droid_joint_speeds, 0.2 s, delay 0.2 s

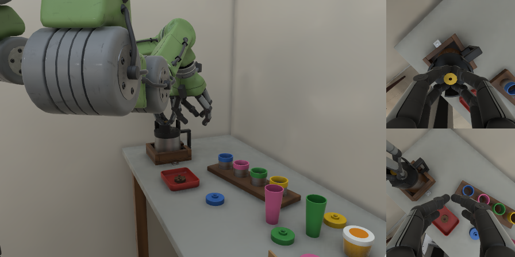R joints -29 -20 86 46 139 106 -111, 543 23 1037, 42 8 -90, 27 -96 4, 1, tips 18 -8 147, 18 9 146, -18 31 147, -18 -31 147. L joints 1 13 71 13 40 -119 153, 601 203 983, 1 0 -100, 39 -92 0, 0, tips 18 7 147, 18 -8 148, -18 -8 148, -18 8 148. Torso joints 795. Base. Camera -177 -555 1258, 74 61 -27, 63 -77 0

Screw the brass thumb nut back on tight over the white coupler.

[0.00, -0.01, 0.01, 0.01, 0.00, 0.00, 0.00, 1.00, 0.000, 0.000, 0.000, 0.000, 0.000, 0.000, 0.000, 0.000, 0.000, 0.000, 0.000, 0.000, -0.01, -0.06, -0.12, 0.29, 0.07, -0.14, -1.81, 1.00, 0.001, -0.018, -0.009, 0.000, 0.028, -0.019, 0.000, 0.025, -0.015, 0.000, -0.029, -0.016, 0.000, 0.000, 0.000, 0.00]
